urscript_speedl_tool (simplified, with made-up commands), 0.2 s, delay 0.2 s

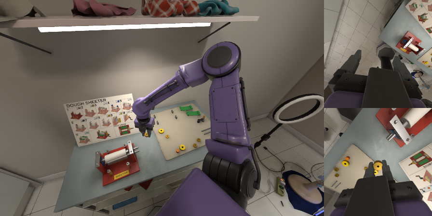R -88 528 365, 1 100 0, -98 1 21, 25. L -559 243 83, 0 100 0, 74 0 67, 94. Base. Head -42 42. Camera 718, 0 67 74, 100 0 0

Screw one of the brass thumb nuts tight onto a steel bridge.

right: speedl(in_tool([0.015, 0.258, -0.012, 0.00, 0.03, -1.71]), a=5)
right: rq_move(255)
left: speedl(in_tool([0.000, 0.000, 0.000, 0.00, 0.00, 0.00]), a=5)
left: rq_move(0)
set_base([0.000, 0.000, 0.00])
set_head([0.00, 0.00])
